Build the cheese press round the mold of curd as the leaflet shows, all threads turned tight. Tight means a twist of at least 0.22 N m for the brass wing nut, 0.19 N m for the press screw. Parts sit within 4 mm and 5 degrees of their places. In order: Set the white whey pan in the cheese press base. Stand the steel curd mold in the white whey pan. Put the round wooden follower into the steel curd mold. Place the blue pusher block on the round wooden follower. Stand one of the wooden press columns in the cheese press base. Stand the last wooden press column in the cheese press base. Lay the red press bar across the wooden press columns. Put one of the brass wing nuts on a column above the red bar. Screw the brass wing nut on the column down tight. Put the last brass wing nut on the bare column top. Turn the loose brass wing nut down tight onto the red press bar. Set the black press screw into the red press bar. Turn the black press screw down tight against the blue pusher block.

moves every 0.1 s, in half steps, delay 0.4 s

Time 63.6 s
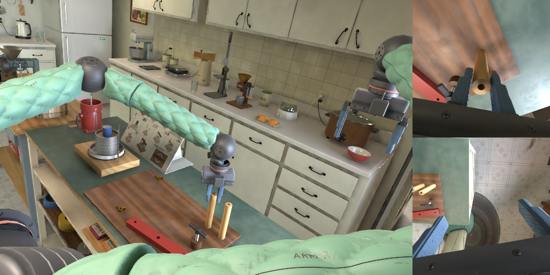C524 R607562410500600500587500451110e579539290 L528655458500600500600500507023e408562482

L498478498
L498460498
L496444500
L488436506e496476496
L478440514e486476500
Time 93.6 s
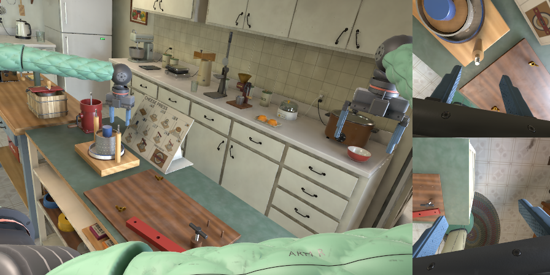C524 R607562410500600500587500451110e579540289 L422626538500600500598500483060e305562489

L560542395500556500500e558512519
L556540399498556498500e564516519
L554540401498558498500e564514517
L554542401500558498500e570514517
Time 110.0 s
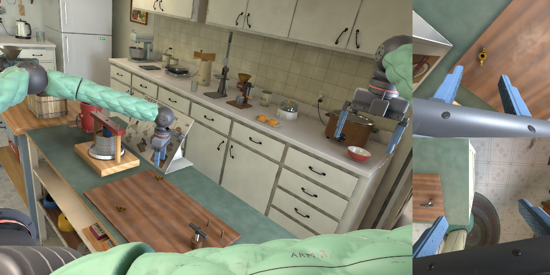C524 R607562410500600500587500451110e579540289 L471664526499600500476499403056e350578498

L496510498
hold
hold
hold
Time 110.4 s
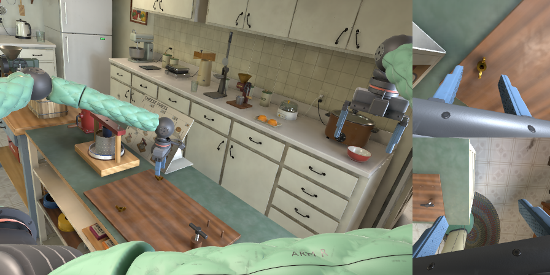C524 R607562410500600500587500451110e579539289 L472674526500600500480500402056e353583499

hold
L498512500500500500482
L498526498
L496536498
L496540498
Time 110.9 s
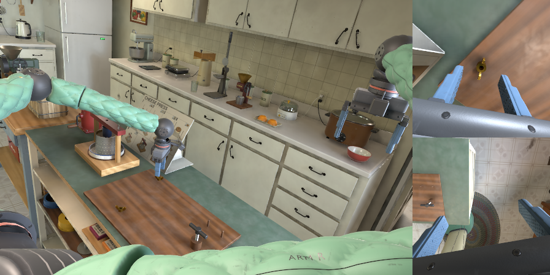C524 R607562410500600500587500451110e579540289 L472674526500600500480500402056e352584499

L498532500
L498522498
L496512498
hold
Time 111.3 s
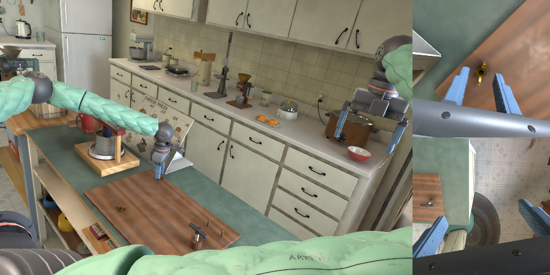C524 R607562410500600500587500451110e579540289 L472680526500600500480500402038e353586499

hold
L498500500
hold
hold
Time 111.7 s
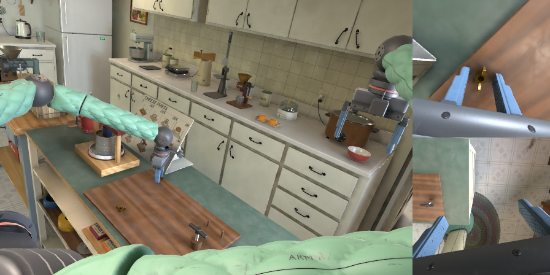C524 R607562410500600500587500451110e579540289 L472684526500600500480500402038e354589499

L498500498500500500462
hold
hold
L496502500
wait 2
L498494500e520496500
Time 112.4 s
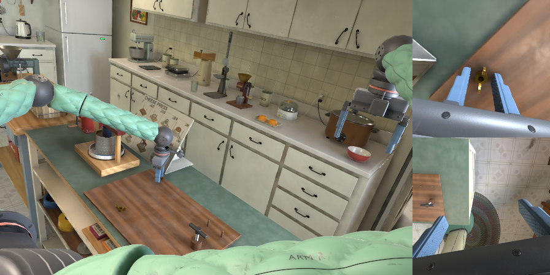C524 R607562410500600500587500451110e579540289 L472684526500600500480500402023e354589499

Re498488522 L498480500e516486500
L496460500
L492444500500498500500
L488428504500494500500
L482424506500494500500e494466498
